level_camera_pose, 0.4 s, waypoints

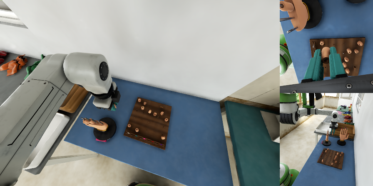R -120 389 167, 0 100 1, 15 -1 99, 18. Base. Head 10 59. Camera 1440, 0 86 52, 100 0 0
R470597292500600501515499599018 B500500500 E500500

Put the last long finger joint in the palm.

R451584279500600501515499599010
